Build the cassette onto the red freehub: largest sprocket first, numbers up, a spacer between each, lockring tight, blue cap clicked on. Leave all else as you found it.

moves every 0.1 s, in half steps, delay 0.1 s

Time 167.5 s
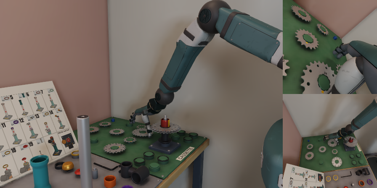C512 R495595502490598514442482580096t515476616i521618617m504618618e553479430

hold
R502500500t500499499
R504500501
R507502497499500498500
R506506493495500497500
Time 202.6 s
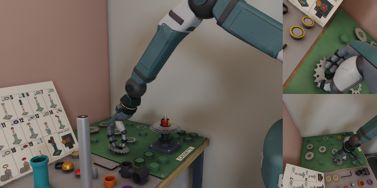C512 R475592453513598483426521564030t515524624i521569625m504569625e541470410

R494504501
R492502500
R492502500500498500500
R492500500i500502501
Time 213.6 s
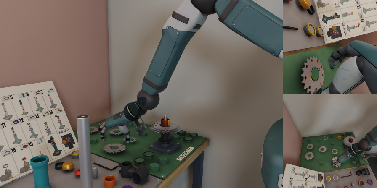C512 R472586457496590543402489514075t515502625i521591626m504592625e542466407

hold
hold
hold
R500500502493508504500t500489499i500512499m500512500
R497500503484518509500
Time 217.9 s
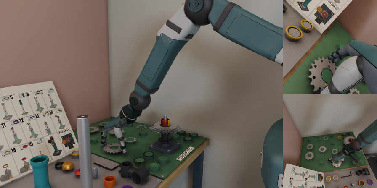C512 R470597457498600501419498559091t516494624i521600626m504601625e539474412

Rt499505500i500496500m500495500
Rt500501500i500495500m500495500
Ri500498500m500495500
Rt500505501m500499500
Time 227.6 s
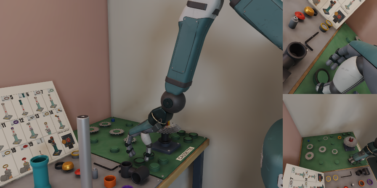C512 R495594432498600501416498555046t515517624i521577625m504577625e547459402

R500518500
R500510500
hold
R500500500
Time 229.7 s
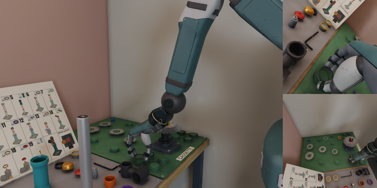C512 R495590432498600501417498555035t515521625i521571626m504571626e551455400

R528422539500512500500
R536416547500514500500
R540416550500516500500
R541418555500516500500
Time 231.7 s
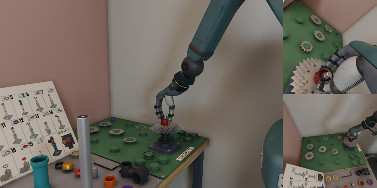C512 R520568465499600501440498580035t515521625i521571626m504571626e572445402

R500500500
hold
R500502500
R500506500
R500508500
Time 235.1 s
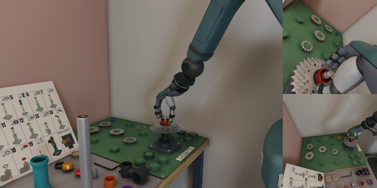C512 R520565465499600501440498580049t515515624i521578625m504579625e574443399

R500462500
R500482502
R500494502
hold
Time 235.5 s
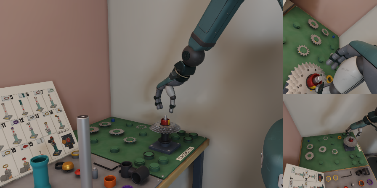C512 R520559465499600501440498580050t515514624i521579625m504579625e577442396

hold
B501500500
B510500500
B525500500
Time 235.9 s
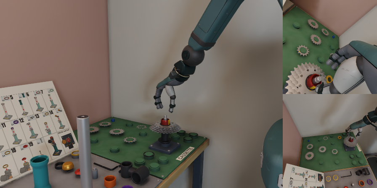C512 R519558465499600502440498580050t515514624i521579625m504579625e576442397

B539500500
B545500500
B541500500
B529500500
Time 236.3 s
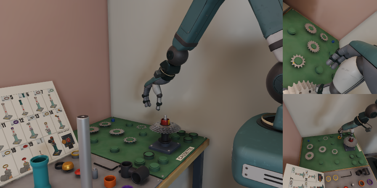C512 R504559476499600501440498580050t515514624i521579625m504579625e562442407

hold
hold
hold
hold
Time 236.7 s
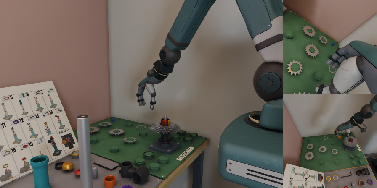C512 R503558477499600501440498580050t515514624i521579625m504579625e559442409

hold
hold
hold
hold
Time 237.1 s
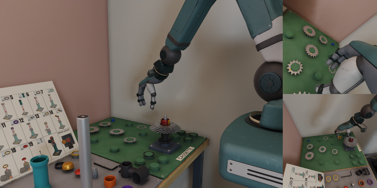C512 R502559478499600501440498580050t515514624i521579625m504579625e559442409

R498502501t500499500i500501500m500501500
R484504507502498500500t500487500i500513500m500513500
R466508513501496502500t500480500i500520500m500520500
R442516521501494502500t500483500i500516500
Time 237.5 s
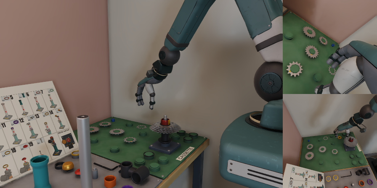C512 R499560479498600502439497579072t515504624i521591626m504590626e557443411

R424520528503490503500i500508500
R415524532505490503500i500502500
R410524533505490505500
R408524534505492505500
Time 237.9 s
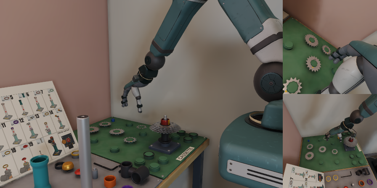C512 R482564486496600505433494574089t515495624i521599626m504599625e547450419

R406524534505492505500
R406526534507492506500
R408526534506492508500
R408524534506494508500
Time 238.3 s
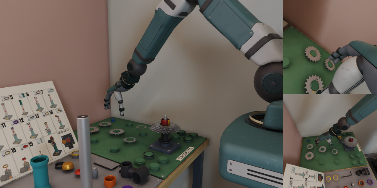C512 R460570495492599508429489570089t515495624i521599626m504599625e535462426

R408524534505494505500
R408526534505494505500
R410532533505494505500
R421542529505496505500
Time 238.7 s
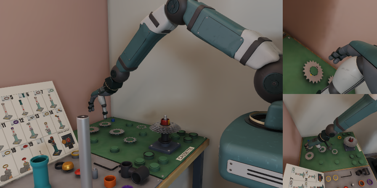C512 R443576501489599510427485566089t515495624i521599626m504599625e525476431

R435552524503496505500
R455548516
R473536510
R487518505
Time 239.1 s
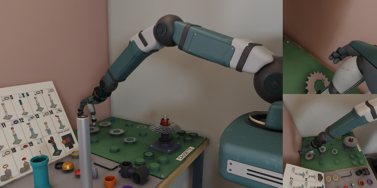C512 R432585505487599511426483565089t515495624i521599626m504599625e519490435

R496506501
R500502500
hold
hold
R500514502
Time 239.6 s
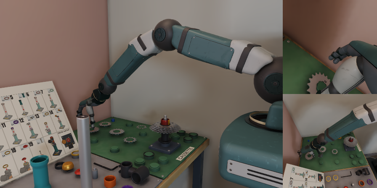C512 R432586505487599511426483565089t515495624i521599626m504599625e518492435

R498528501
R498532501
R498526501
R500520502
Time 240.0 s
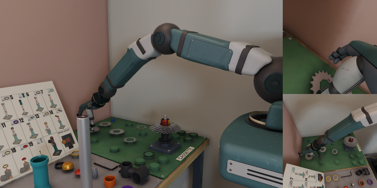C512 R431591506487599511426483565089t515495624i521599626m504599625e517496436

R499514504
R498508508
R498502510
R503500507
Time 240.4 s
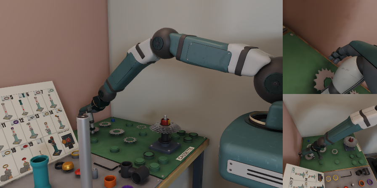C512 R431594507487599511426483565089t515495624i521599626m504599625e517499437

R509498506500502500500
R513498507
R512500509500502500500
R510500509
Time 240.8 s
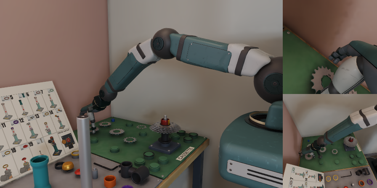C512 R433594508487599511427483566090t515494624i521599626m504599625e518498437

R508500508500502500500t499501501
R507500506
hold
Rt500502500
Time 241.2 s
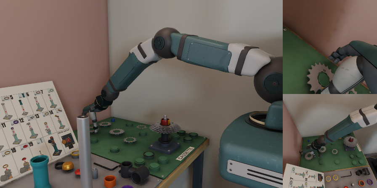C512 R434594510487599511427483567091t515494625i521599626m504599625e518498438

Rt500502500
Rt500502500
hold
hold
hold
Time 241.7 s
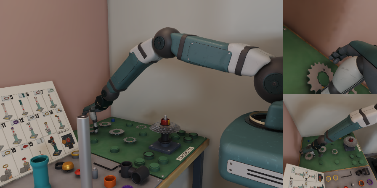C512 R435594510487599512427483567090t515494624i521599626m504599625e518498438

R502500500
R504502499497500497500t500502500
R505504495494500492500
R503510497487500485500t500501500
R498514500484500482500t500499500
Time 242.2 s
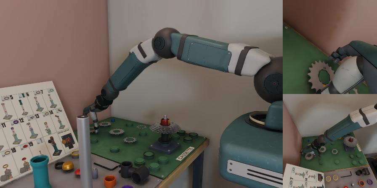C512 R435595509493600506427490567088t515496625i521599626m504599625e518499438

R498510501489500487500t500498500
R498504500495500495500
R500498500
hold
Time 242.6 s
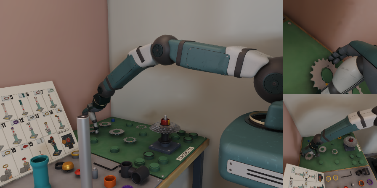C512 R435596509499600501426499568090t515494624i521599626m504599625e517503439

hold
Rt500505500i500497500m500495500
hold
Ri500497500m500495500
Rt500504500i500497500m500495500
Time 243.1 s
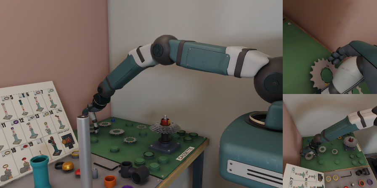C512 R435596509499600501426498568080t515499625i521595626m504594625e517503439

Rt500504500m500495500
Rt500504500i500497500m500495500
Rt500499500i500497500m499500500
hold
Rt500501500i500502500
Rt500507501i500501500m501498500
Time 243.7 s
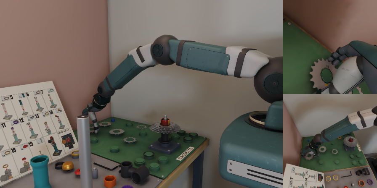C512 R435596509499600501426498568078t515499624i521592626m503592625e517503439

Ri500499500
hold
R500500500t500505500m500497500
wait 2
R500488500
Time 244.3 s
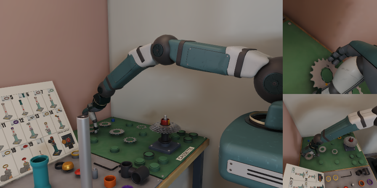C512 R435596509499600501426498568076t515502625i521592626m504592625e517503439

R502476500
R507462497
R519456490
R544452477500502500500
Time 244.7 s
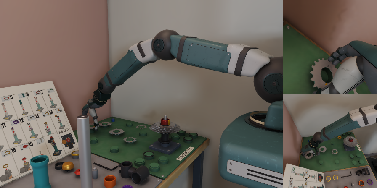C512 R437589508499600501426498568076t515502625i521592626m504592625e519496438

R570456465
R584458458500504500500
R588460455
R589460453499504498500
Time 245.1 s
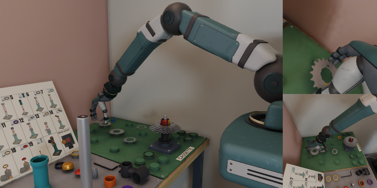C512 R453580500498600502428497569076t515502625i521592626m504592625e528475433

R588460455499506498500
R590460455
R590462455499506498500
R590460455499506498500
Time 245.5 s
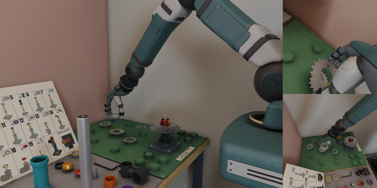C512 R472572490499600502431498572076t515502625i521592626m504592625e539458425

R590460455499506498500
R590460455500506500500
R588462455500508500500
R588466457499508498500
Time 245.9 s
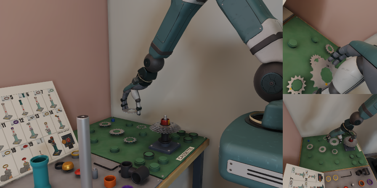C512 R491564480498600503434497575076t515502625i521592626m504592625e552446414

R583472460499508498500
R574482466499508498500
R564492470498508500500
R560498471498508500500
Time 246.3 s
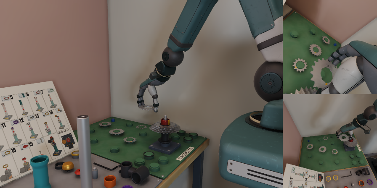C512 R507560471499600502439498579076t515502625i521592626m504592625e562440405

R560502471500508498500
R555506474500506498500
R548514478499506498500
R532524487
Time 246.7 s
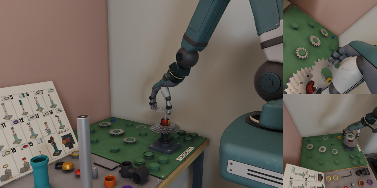C512 R519562465500600502443498582076t515502625i521592626m504592625e567438400

R515530495500502500500
R504534499
R502530500
R500518500
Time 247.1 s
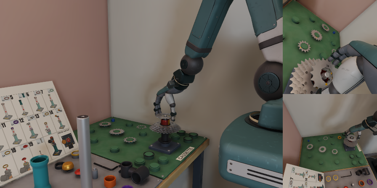C512 R520568465500600502444498583076t515502625i521592626m504592625e564439405

hold
hold
hold
R500502502
R500506502
